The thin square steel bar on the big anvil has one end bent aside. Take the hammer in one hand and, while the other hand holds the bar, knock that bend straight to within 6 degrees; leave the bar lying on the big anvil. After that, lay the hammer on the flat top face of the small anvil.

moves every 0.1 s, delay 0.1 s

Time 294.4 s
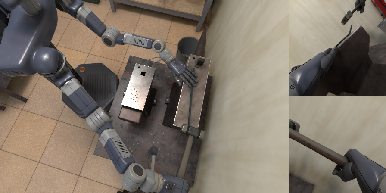C571 R539683225547588494583453470000t512547616i521526613m506538571r490536567l477537564e448686287 L551720348540582459450557565029t556396575i527357598m504348603r482354596l460378587e450707416

R504447532524497491500t505509497e505481502 Lm502510510r500505503l501509508e503489499
R504442535525497490500e507482504 Li497499499r500505503l501510510e502490500
R502444537526497491500e507485505 Le503494500
R501456530522498492500 Lr501503502
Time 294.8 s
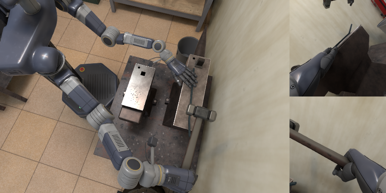C571 R541660240558580517579451462000t512547616i521526613m506538572r489536567l476537564e452678288 L551721348540582459450557565031t556396575i527355595m504346601r482358598l460376584e449706415

R500475517515499495500 Lr501503503l501511511
R497536475495502506500 Li498501501r501501502
R494600433473505516500 Lm502513513r501502503
R486645420460507523500 Li498501501r501501503l501512511
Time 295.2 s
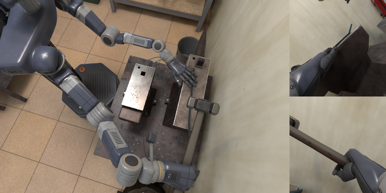C571 R540663237557581514579451463000t512547616i522526612m506538571r490536567l477538565e453677289 L551721348539582459449556565031t556396575i526356595m504345600r482357598l460376584e449706415

R482638439459506522500 Li498500501r501502503
R493541484488502507500 Lm502513513r501503504l501511511
R505448518520498493500 Li498501502r500504505l501512512
R510426528525496489500m500501498l501502494 Li498501501m502514514l501512512
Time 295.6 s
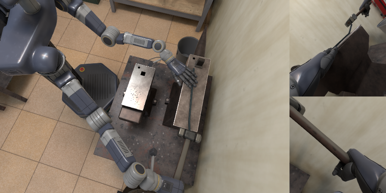C571 R536698218540590481586456475000t512547616i522525612m507539568r490536565l478538564e447693288 L551721348540582459450557565031t556396575i527356596m504346601r483356597l460377584e449706415

R509436528522497489500t505511496i502491493m500501497l502501496 Li498500500l501512511
R505443530522497490500m501501496 Li498500500l501511511
R504446532524497491500 Li498501501r500503504
R504443536525497490500i503489491 Ll501511511
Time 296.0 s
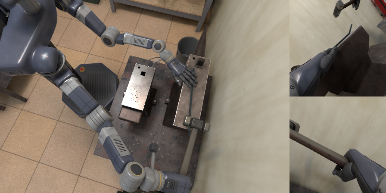C571 R540673231552585506581452467000t512547616i521527613m506538572r490536567l477537564e450681287 L551721348540582459450557565030t556396575i527356596m504346601r482355597l460377585e449706415

R502443537525498490500 L494531500
R500455531522498492500
R499476517
R497537475495502506500
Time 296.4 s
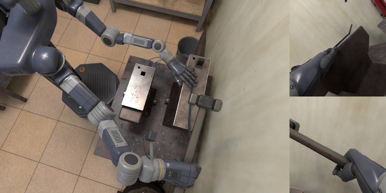C571 R541651246561575526577451459000t512547616i522526613m506538572r490536567l477537565e454675290 L551721348540582459450557565030t556396575i526356597m504346602r482355597l460377585e449706415

R495600433473505516500 Lr501504505
R486644421459507523500
R481638439459506522500e477570507 L495532500m502514514
R492542483489502507500e490527502 Lr500504504e504495502
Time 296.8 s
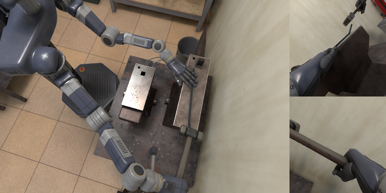C571 R537697219541589482586456475000t512548616i522526613m507539571r490536567l477538565e449687288 L551721348540582459450557565029t556396575i527357597m504347602r482354596l460378586e449706415

R506448517520498493500e504470495 Lm502514513r500503504l502511511e503489503
R511423528525496489500t505509497i502491493m500501498e508458496 Lm502514513r500504505
R510436528522497490500t506511496m500501497e507472499 L494532501i499501501e502493500
R506445530523497491500m500501496l502502495e505478501 Le503489501
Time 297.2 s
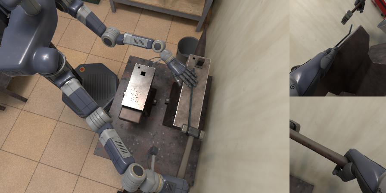C571 R539684225548588495583453470000t512547616i521527614m506538572r490536567l477537564e449686287 L551721348541582459450557565029t556396575i527357597m504347602r482353595l460377585e449708416

R504445531524497491500i503488490e505480502 L494532500r500506506e503490503
R503443536525497490500 Li498500500r500506507l502511510e503495501
R502443536525497490500 Lm502512512r500505505
R501454530522498492500 Lr500505504
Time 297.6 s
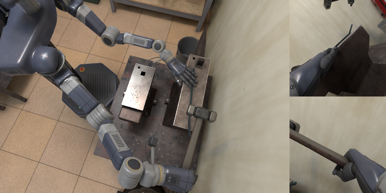C571 R541660240558580517579451462000t512547616i521526613m506538572r490536567l477537564e452678288 L551720348540582459450557565029t556396575i527357597m504347603r482354597l460378586e449706416

R500469522517499495500 Li498500500m502512512r500506505
R500485510512499497500 Ll502510510
R500494503 Lr500506506
hold
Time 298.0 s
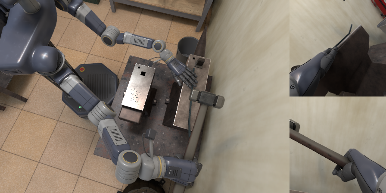C571 R542649248562573529577452457000t512547616i522526613m506538572r490536567l477537564e454675290 L551721348540582459449557565030t556396575i527356596m504346601r482357598l460377585e449706416

hold
hold
Lm502514513
Lr501505505
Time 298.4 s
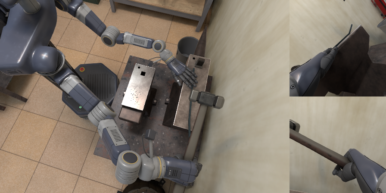C571 R542650248562573529576452457000t512547616i522526613m506538572r490536567l477537564e454675290 L551721348540582459449557565030t556396575i527356596m504346601r482357599l460377585e449706416

R500499503507500500500t505510497
R502505508507499501500 Li498501501l501511511
R503507509 Lr500504505
R502504505
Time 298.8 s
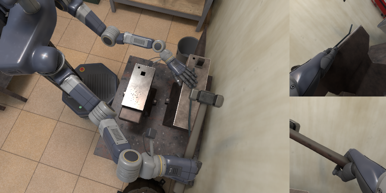C571 R542652250561573530577453458000t512546616i522526613m506538572r490536567l477537564e454676291 L551721348540582459449557565030t556396575i527357597m504347602r483357599l460377585e449706416

R498522482498502504500
R493571441480504512500 Lr500504505
R487620414465507520500 Lr500503505
R480642417457508524500 L495532500r500503504
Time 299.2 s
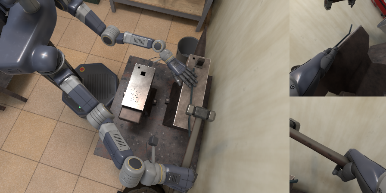C571 R540674233552585507582453467000t512546616i522526613m506538572r490536567l477537565e452679289 L551721348540582459449556565030t556396575i527357597m504347602r482355597l460377585e449706416

R485591454472505515500
R499488503506500499500 Lr500503504
R510432531525496490500i502491493m500501498l501502493
R512432536524496489500r500501496
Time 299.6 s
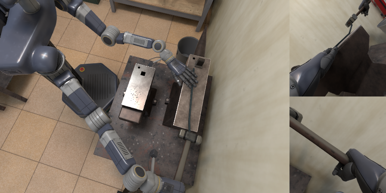C571 R537695219541590486586457472000t512546617i522526613m506539570r490536566l478538564e447689287 L551721348540582459450557565029t556396575i527357597m504347602r482353595l460377585e449706416

R508441535522497490500t506511496m501500497l502501495 Lr501505506
R504447534523497491500i503488490m501500497
R505446538525497490500 Lr501506506l501510510
R503443541525497490500 Lm503512513r500505505
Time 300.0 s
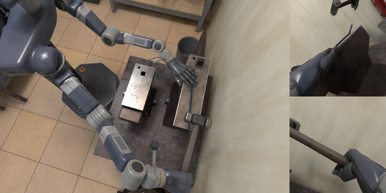C571 R541671235553584510581453465000t512547616i521527613m506538571r490536566l477537564e451681288 L551721348540582459450557565029t556396575i527357597m504347602r482354596l460377585e449706416

R502451538523497491500
R501466527519498494500i502490492 Li498500501m503513513r500505505
R498506495505501501500 Lm502515515
R495568445483504511500
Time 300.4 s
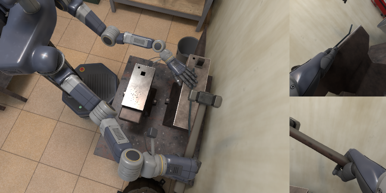C571 R543654249560575528578453459000t512547616i521526613m506538571r490536566l477537564e455677291 L551721348540582459450557565030t556396575i527356597m505346601r482356598l460377585e449706416

R488620415465507520500 Li498502503m502514513
R480643417457508524500 Li498503503r501504505
R484592453471505515500
R499488503506500498500 Li498501501m502512512r501504504
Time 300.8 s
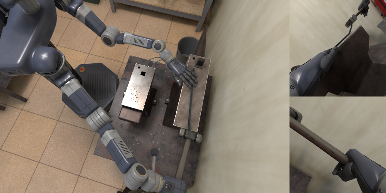C571 R536703217537590478587458476000t513548616i522525613m507538569r491536565l479537566e448689288 L551721348540582459450557565029t556396575i527357598m505347602r482356598l460377585e449706416

R510433530525496490500m500501499l501502493 Li498499498r500504504
R512433534524496489500 Ll501511510
R508441534522497490500m500501497l502502495e505485500 Le503496501
R504448534523498491500e504489501 Le504495501
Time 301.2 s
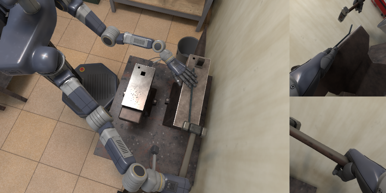C571 R540681227548588499583454469000t512547616i521526613m506538571r490536566l477537564e450683288 L551721348540582459450557565030t556396575i527357596m505346601r482356598l460377585e449706416

R505447538525497491500 Li498500500
R504442541526497490500 Li497501501r501504505l501511511
R501450538524497491500 Ll501510510
R500466526519498494500 Lr501504505l501511511
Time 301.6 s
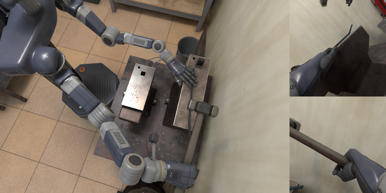C571 R542659245558578522579452461000t512547616i521526613m506538571r490536566l477537564e453679290 L551721348540582459450557565030t556396575i527357596m505346601r482355597l460377585e449706416

R499507495505500501500 Li498500501m502514513l501511510
R495568446483504511500
R488620415465507520500
R480643416457508523500 Li498500500l501511511
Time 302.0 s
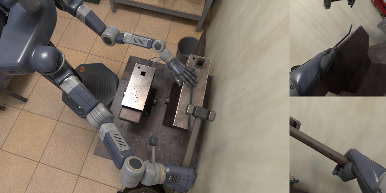C571 R540674233551586507582454467000t512547616i521526613m506538571r490536566l477538564e452679289 L551721348539582459449556565030t556396575i527356597m504347602r482354597l460378586e450706416

R484591453471505515500 Ll501512511
R499487504506500499500 Lm502513513l501511511
R510432531525496490500m500501498 Li497500499l501510510
R512433535524496489500r500501496
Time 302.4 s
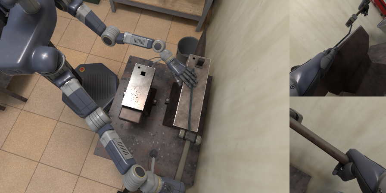C571 R537695219541590486586457473000t512547616i521526613m506538570r490536566l478538564e447689287 L551721348540582459450557565030t556396575i527356597m504347602r483354597l460378585e450706416

R508441534522497490500m501501497 Li497500500
R504448534523498491500 Li498501501
R504446538525497490500 Lr500505506
R503444541526497490500 Li498500501
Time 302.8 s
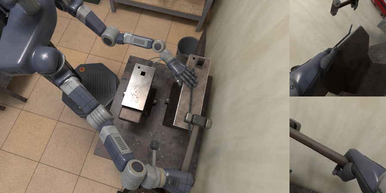C571 R541671235553584510581453465000t512547616i521526613m506538571r490536566l477538564e451681288 L551721348540582459450557565030t556396575i527357597m504346602r482354597l460377585e449706416

R502450538523498491500 Li497501502r500505505
R501466526518499494500 Li498501501r501507507
R501483514514499497500 Li498500499m501514513
R500493505
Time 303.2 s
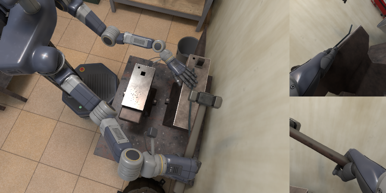C571 R542653250560574528578453458000t512547616i521526613m506538571r490536566l477538564e455677291 L551721348540582459450557565030t556396575i527357597m504346602r482356598l460377585e449706416

Li498500501
Li497501501
R500497501506500499500 Lm502513513
Li498500499
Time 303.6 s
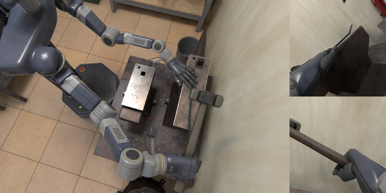C571 R543653250561574530578453458000t512547616i521526613m506538571r490536566l477538564e455677292 L551721348540582459450557565030t556396575i527357597m504347602r482356598l460377585e449706416

Li498500501r500504505
R502497496506500499500 Li497501502
R507499486504500498500 Li497501501r500504505
R508500482503501498500 Li498500500
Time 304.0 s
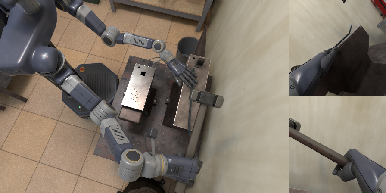C571 R544653249561573529577452458000t512547616i521526613m506538571r490536566l477538564e455677292 L551721348540582459450557565030t556396575i527356597m504346602r482355597l460377585e449706416

R504500490 Lr501505505l500510510
R496524483497502503500 Li498501501r501505505
R485577453479505512500 Li498500499r501505505
R478629431464508521500e477557493
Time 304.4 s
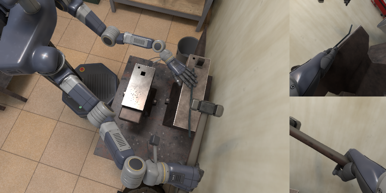C571 R544661239560578518578449463000t512547616i521526613m506538571r490536566l477538564e454674290 L551721348540582459450557565030t556396575i527356597m504346601r482355597l460377585e449706416

R478650435457509525500e475572504 Li498501501r501505505e501497500
R487592466473505516500e484545510 Ll501511511
R500479507509498499500e501489498 Lm501514514r500505506e503490501
R508425526526494490500i502492494m500501498r499502494l500503491e509459492 Lr500505506e503491503
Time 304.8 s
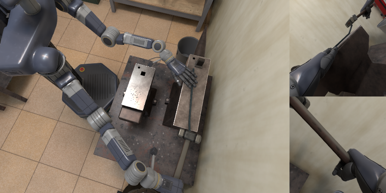C571 R536705218539589477586455475000t513548616i522525612m507539568r491535566l480537567e446697289 L551721348540582459450557565030t556396575i527356596m504346601r483356598l460377585e449707415

R511426528523495489500r500501496e508464496 L495531501m501515514r500505505
R510439527521496490500i502489491m500500497l502501495e507473499 Lr500504505e502494502
R507449526521496492500i503488490e505475500 Le503490501
R509447529522496491500e506476502 L495532501r500504504e503491501
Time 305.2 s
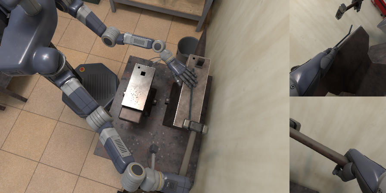C571 R541678229552585503581451468000t512547616i521527613m506538571r490535566l477538564e450684287 L551721347540582459450557565029t556396575i526357597m504347602r482355598l460378586e450707416

R509443533524497491500i502490492 Lr500504504e503494500
R508448530523497491500 Lm502513513
R505463522519498493500 Lr500503504
R498508496504500501500
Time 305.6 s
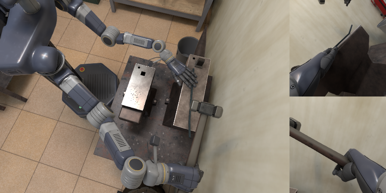C571 R545656243562575524577450461000t512547616i521526613m506538571r490535566l477537564e453675289 L551721348540582459450557565030t556396575i527357597m504346602r482355598l460377585e449706416

R487573456482505512500
R479629431465508521500 Ll501510510
R478651434457509525500
R486592466472505516500
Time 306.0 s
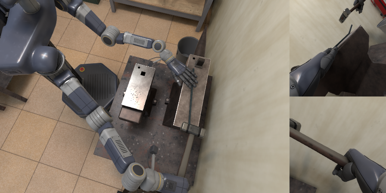C571 R538695221544589486585454474000t512547616i521526613m506538571r490535566l477537564e449686288 L551720347540582459450557565030t556396575i527357597m505346602r482354596l460377585e449706415

R500481507508499498500 Lm501513513r501505505
R509424526526495489500m500501498l500503491
R511427528523495489500i502491493l501502495 L495532501r500504504
R509439528520496490500i503489491m501501497l502502495 Lm501513513r500504504
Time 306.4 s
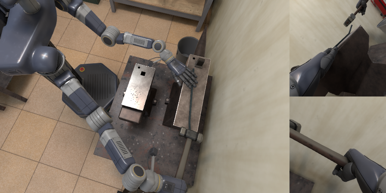C571 R539689223547588493584453471000t512547616i521527613m506538571r490535566l477537564e448688288 L551721347540582459450557565030t556396575i527357597m505346602r482356598l460377585e449706416

R506448526521497491500 Lm501513512
R508449528523497490500
R509443533524497490500 Li499500500m501514513l500510510
R508448531522497491500
